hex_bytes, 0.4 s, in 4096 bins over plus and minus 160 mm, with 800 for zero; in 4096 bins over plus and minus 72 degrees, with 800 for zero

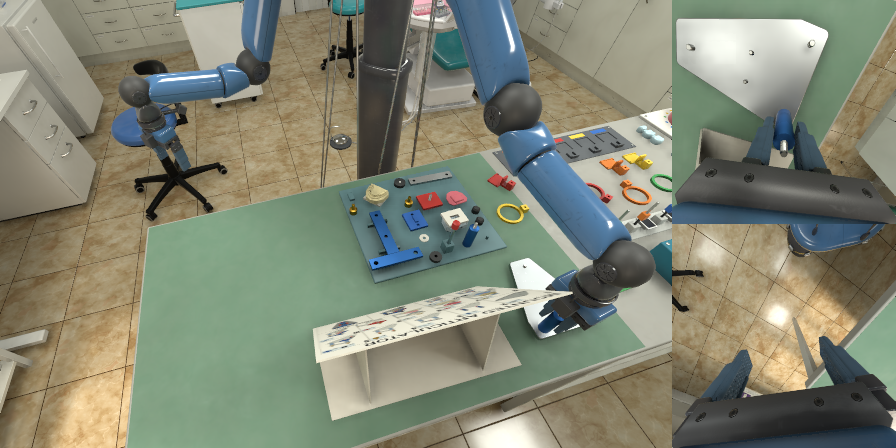R -524 650 778, 0 100 0, 85 0 -53, 94. L 437 692 273, 0 100 0, 40 0 -92, 30. Base. Camera 761, -3 79 62, 100 4 0

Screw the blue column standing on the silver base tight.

8008008008008008000007FE8058027FC802289AE9800800800
